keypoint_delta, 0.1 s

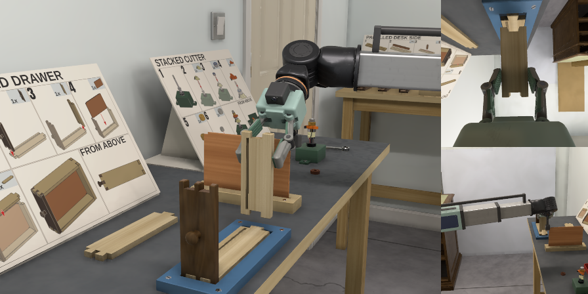R 64 214 836, -38 57 -73, 89 1 -46, 51. Camera 354, 0 23 97, 100 0 0

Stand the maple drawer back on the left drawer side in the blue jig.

R500505500509501496491501506
